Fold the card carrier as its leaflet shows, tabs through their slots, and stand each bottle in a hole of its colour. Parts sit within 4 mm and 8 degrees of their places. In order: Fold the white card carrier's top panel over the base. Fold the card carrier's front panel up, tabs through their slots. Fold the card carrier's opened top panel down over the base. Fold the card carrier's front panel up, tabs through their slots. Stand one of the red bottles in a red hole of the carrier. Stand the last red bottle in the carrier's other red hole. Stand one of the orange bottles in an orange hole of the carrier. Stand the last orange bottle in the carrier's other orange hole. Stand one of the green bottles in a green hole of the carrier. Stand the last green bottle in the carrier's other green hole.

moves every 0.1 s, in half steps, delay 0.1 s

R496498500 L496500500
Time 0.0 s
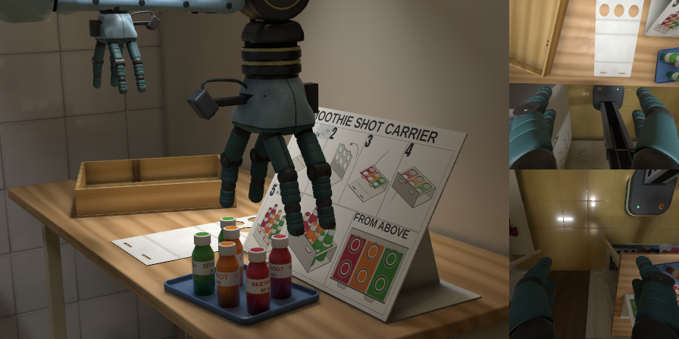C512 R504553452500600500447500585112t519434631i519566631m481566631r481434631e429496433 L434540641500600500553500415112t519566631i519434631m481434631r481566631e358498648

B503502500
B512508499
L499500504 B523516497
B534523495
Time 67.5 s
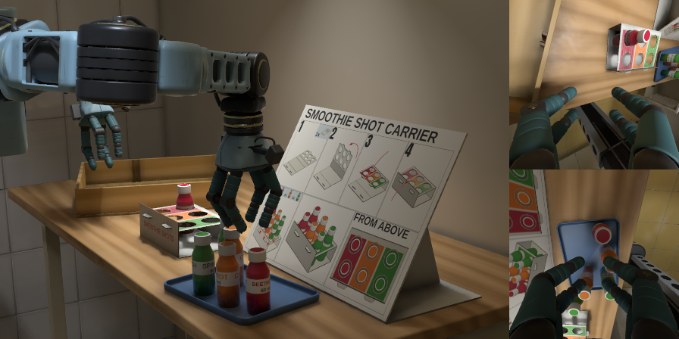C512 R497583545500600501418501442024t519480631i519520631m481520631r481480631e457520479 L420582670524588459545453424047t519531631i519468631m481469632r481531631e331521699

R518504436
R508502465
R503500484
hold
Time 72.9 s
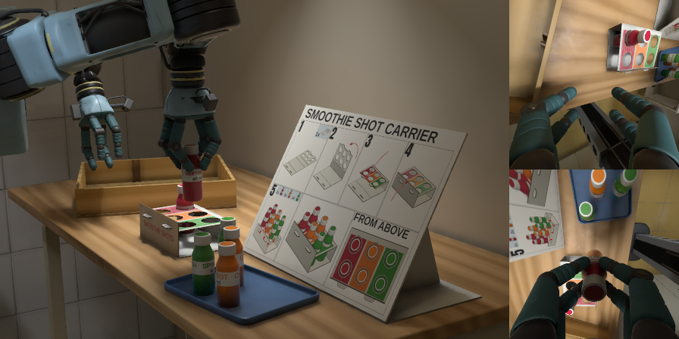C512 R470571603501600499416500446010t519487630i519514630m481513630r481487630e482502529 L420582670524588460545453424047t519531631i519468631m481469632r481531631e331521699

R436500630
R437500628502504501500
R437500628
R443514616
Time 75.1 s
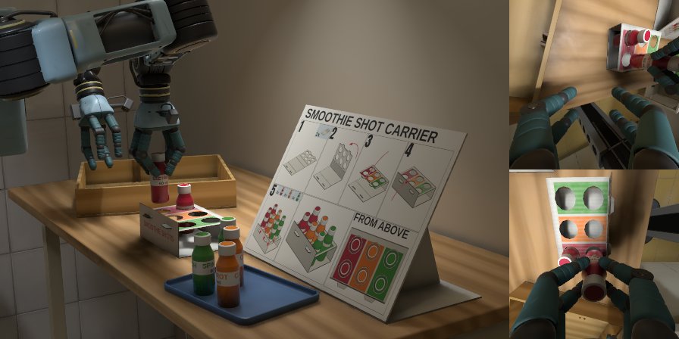C512 R451583643500600500414500449010t519487630i519514630m481513630r481487630e472509571 L420582670524588459545453424047t519531631i519468631m481469632r481531631e331521699

R499534497
R499536497
R499542496
R499550496
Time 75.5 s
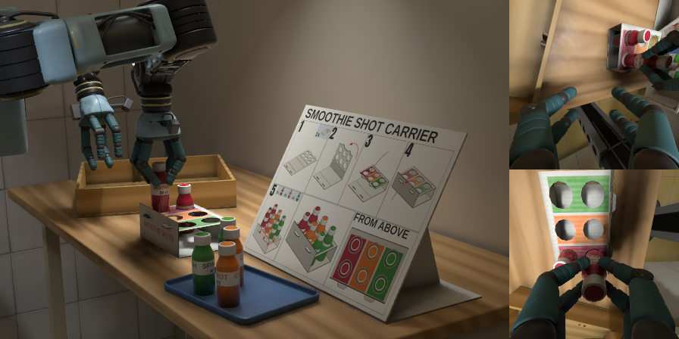C512 R451588643499600499414499450010t519487630i519514630m481513630r481487630e472511572 L420582670524588459545453424047t519531631i519468631m481469632r481531631e331521699

R498554495
R497554497
R497544497
R497534497
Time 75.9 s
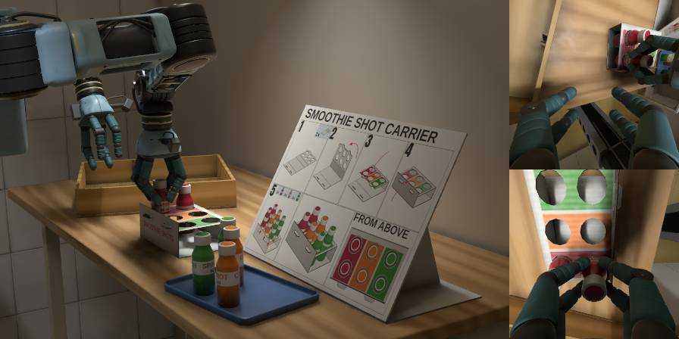C512 R451597643499600499414499450010t519487630i519514630m481513630r481487630e471516573 L420582670524588459545453424047t519531631i519468631m481469632r481531631e331521699

R499518496
hold
hold
hold
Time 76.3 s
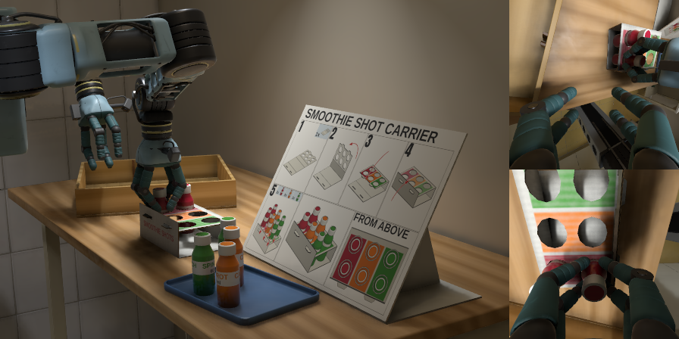C512 R451600643499600499414499450010t519487630i519514630m481513630r481487630e471518574 L420582670524588459545453424047t519531631i519468631m481469632r481531631e331521699

R499500497t500506498i501490496m501489496r501512495
Rt500502500i500496499m500496499r500504499
Rt500499500i500501500m500501500r500499500
Rt500497500i500503500m500503500r500497500
Rt500495500i500504500m500505500r500495500
Rm500504500r500496500
Ri500504500
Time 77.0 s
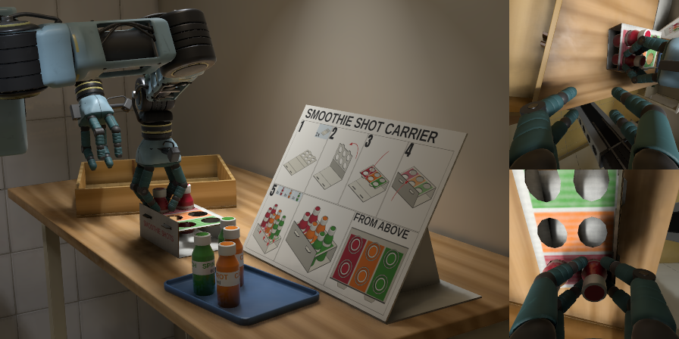C512 R451600643499600499414499450018t519482631i519517630m481517631r481482631e471518574 L420582670524588459545453424047t519531631i519468631m481469632r481531631e331521699

hold
R499496497i500504500m500502500
R499480497m500502500
R499458497
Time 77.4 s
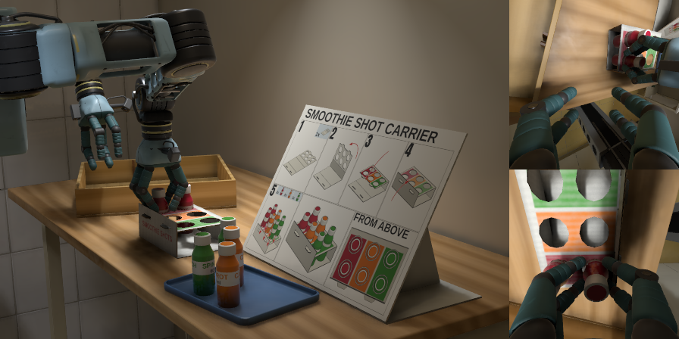C512 R451600643499600499414499450022t519481631i519519630m481519631r481481631e471518574 L420582670524588459545453424047t519531631i519468631m481469632r481531631e331521699

R501426496
R504402489i500499500r500499500
R514408460t499499500
R525428426i500499501r500499500
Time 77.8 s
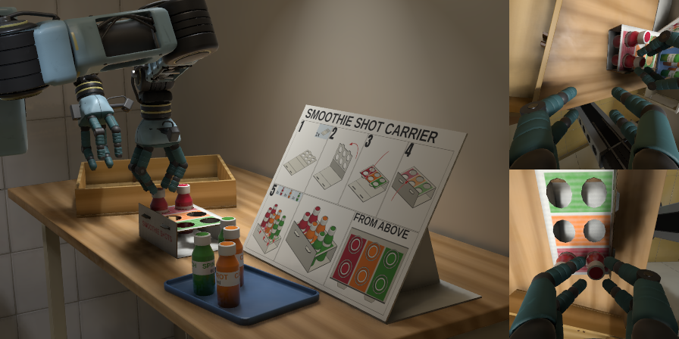C512 R452586641500600500414500450023t519481631i519520630m481520631r481481631e473511570 L419582670524588459545453424047t519531631i519468631m481469632r481531631e331521699

R536460396t500499500i500500501r500499500
R544482378t500499500
R547496370
R547502368m500501500e529488379
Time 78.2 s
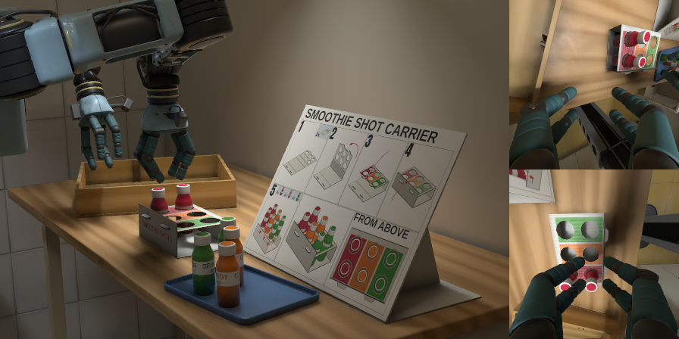C512 R457581626500600500414500450024t519480631i519520631m481520631r481480631e478506558 L420582670524588459545453424047t519531631i519468631m481469632r481531631e331521699

R547504368e520492374
R545504368e510492366
R545504368
R545504368
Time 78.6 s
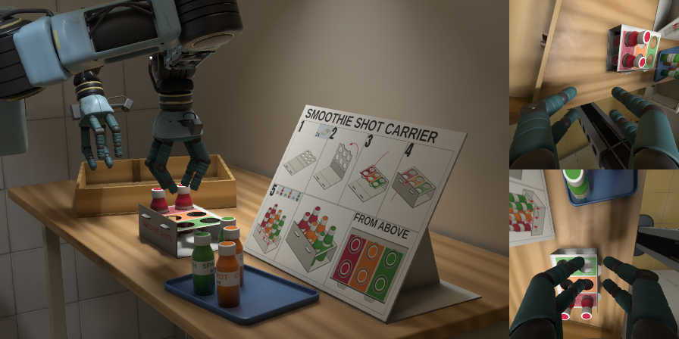C512 R466582602500600501414500450025t519480631i519520631m481521631r481480631e483505530 L420582670524588459545453424047t519531631i519468631m481469632r481531631e331521699

R547506368
R547506368
R547506368
R545504368
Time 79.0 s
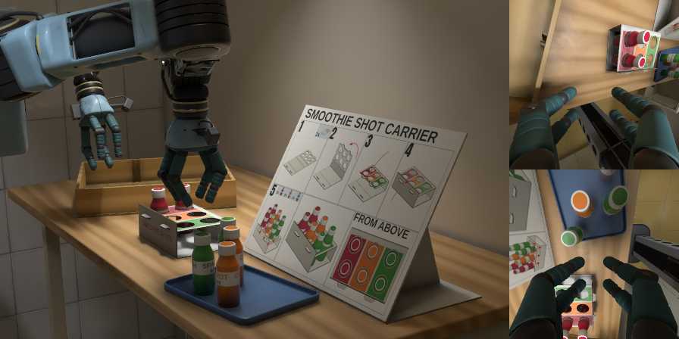C512 R473582584500600501414500450025t519480631i519520631m481521631r481480631e480507513 L420582670524588459545453424047t519531631i519468631m481469632r481531631e331521699

R545504368
R545506368
R544506371
R542506379
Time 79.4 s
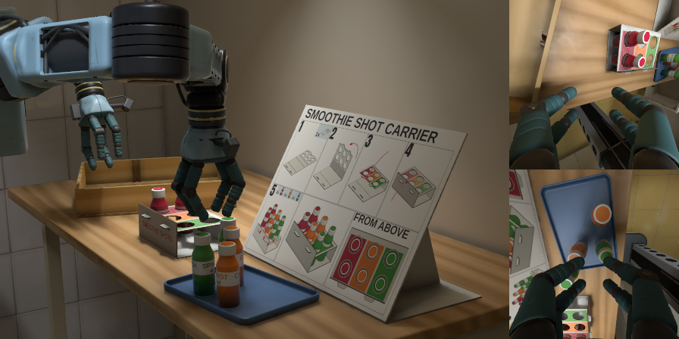C512 R481583563499600501414500450025t519480631i519520631m481521631r481480631e469514491 L420582670524588459545453424047t519531631i519468631m481469632r481531631e331521699

R534504400498500499500
R526504424
R514502454
R506502477
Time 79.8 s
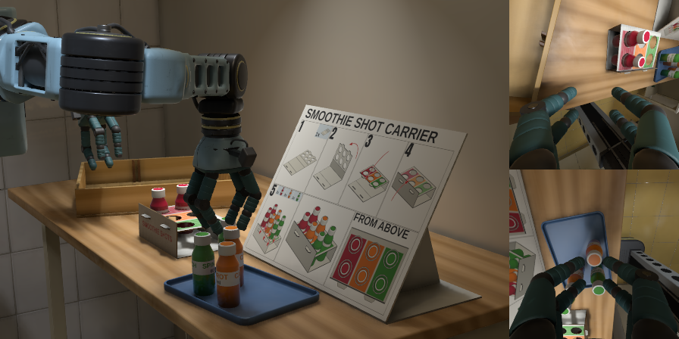C512 R487584547499600501414500450025t519480631i519520631m481521631r481480631e457521478 L420582670524588459545453424047t519531631i519468631m481469632r481531631e331521700

hold
hold
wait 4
R497498501
hold
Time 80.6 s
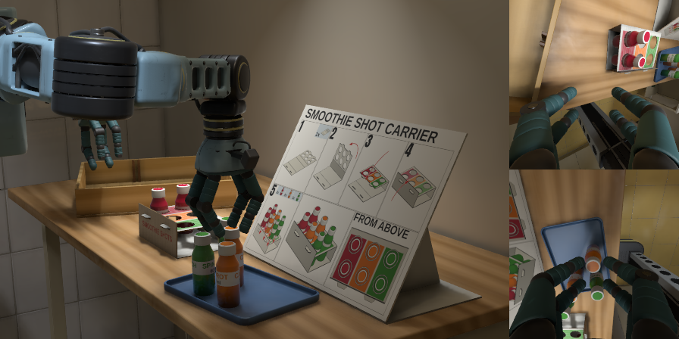C512 R488584545500600500414499450025t519480631i519520631m481521631r481480631e455521477 L420582670524588459545453424047t519531631i519468631m481469632r481531631e331521700

hold
hold
R499512502
R499526504501500498500
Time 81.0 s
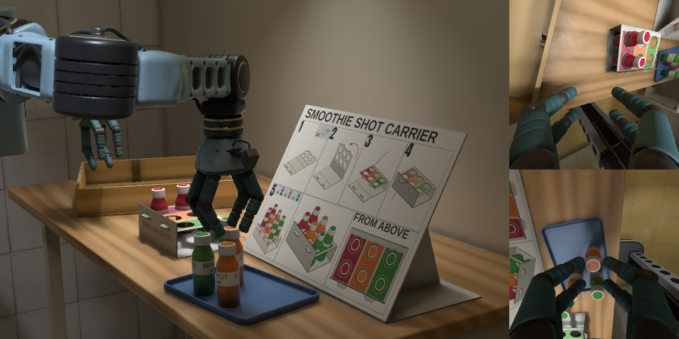C512 R488584546500600500414500450025t519480631i519520631m481521631r481480631e455521477 L420582670524588459545453424047t519531631i519468631m481469632r481531631e331521700

R497544503
R497556501
R497558501
R498556499
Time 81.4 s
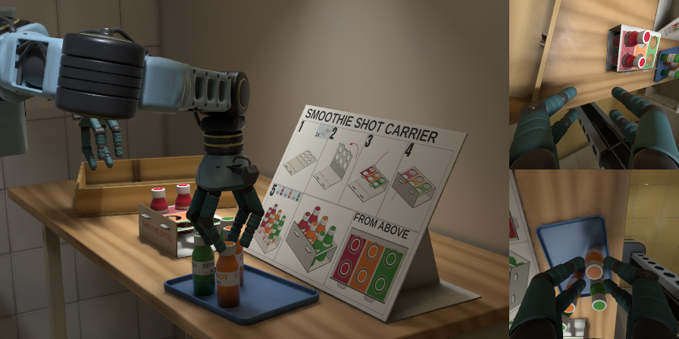C512 R488591546500600500414500450025t519480631i519520631m481521631r481480631e456521478 L420582670524588459545453424047t519531631i519468631m481469632r481531631e331521700

R496546499
R496534499
R496520499
hold
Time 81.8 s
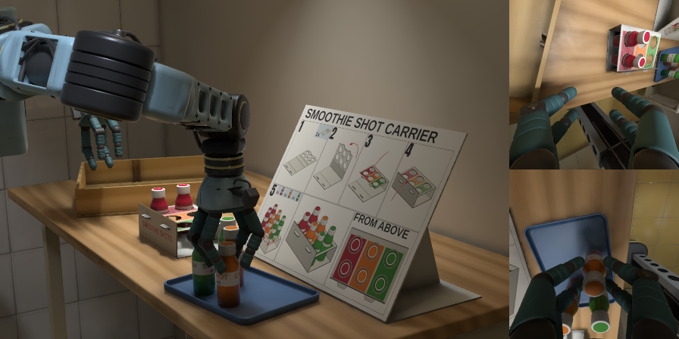C512 R488599546500600500414500450025t519480631i519520631m481521631r481480631e458522479 L420582670524588460545453424047t519531631i519468631m481469632r481531631e331521700

hold
R498500499
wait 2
Rt500504500i500495500m500496500r500505500
hold
Rt500504500i500495500m500496500r500505500
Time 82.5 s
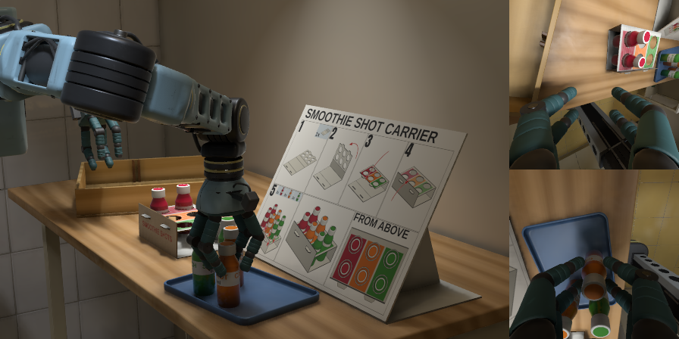C512 R488600546500600500414500450023t519480631i519520631m481520631r481481631e458522479 L420582670524588459545453424047t519531631i519468631m481469632r481531631e331521700

Rt500505500i500495500m500496500r500505500
Rt500500501i500499500m500496500r500501500
Rt500501500i500498499m500500501r500501500
Rt500504498i500492497m500494498r500507497
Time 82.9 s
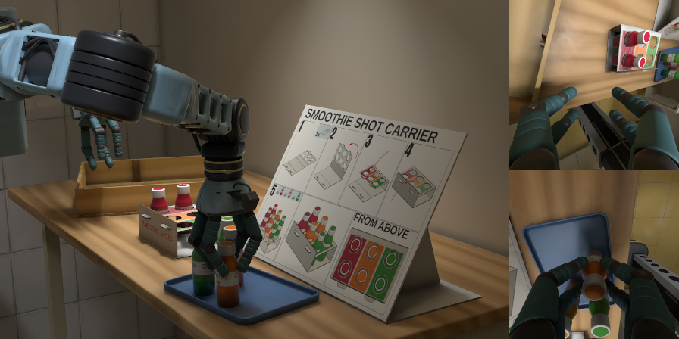C512 R488600546500600500414500450016t519484631i519516632m481516631r481485631e458522479 L420582670524588459545453424047t519531631i519468631m481469632r481531631e331521700

Rt500509497i500486495m500489496r500513495
Rt500509496i500485494m500486494r500515494
Rm500488495
R498488499
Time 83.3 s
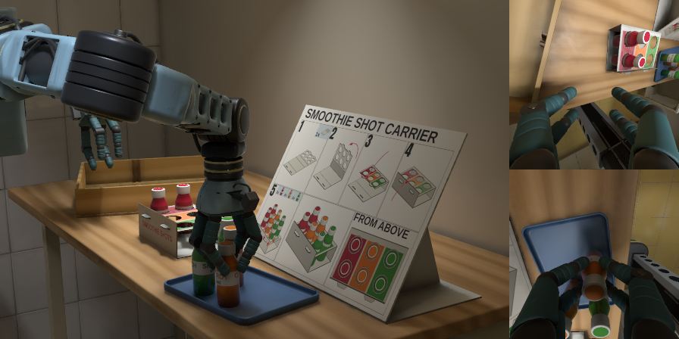C512 R488600546500600500414500450011t519487630i519514631m481514630r481487631e458522479 L420582670524588459545453424047t519531631i519468631m481469632r481531631e331521700

R498468499t500505498i500489496m500491497r500510496
R498436499
R500404500
R497382509m500490496r500511495
